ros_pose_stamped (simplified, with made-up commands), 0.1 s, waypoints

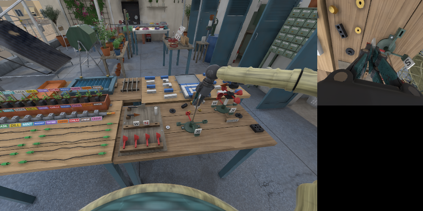R 755 -263 153, -2 22 -98, -99 -13 0, 5. Base. Camera 134 -1 677, 75 0 -66, 1 -100 0
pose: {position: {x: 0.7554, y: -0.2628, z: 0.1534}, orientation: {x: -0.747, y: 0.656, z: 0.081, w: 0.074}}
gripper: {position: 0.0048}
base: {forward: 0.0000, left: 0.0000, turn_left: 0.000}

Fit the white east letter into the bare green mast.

pose: {position: {x: 0.6951, y: -0.3077, z: 0.1318}, orientation: {x: -0.747, y: 0.656, z: 0.076, w: 0.071}}
gripper: {position: 0.0000}
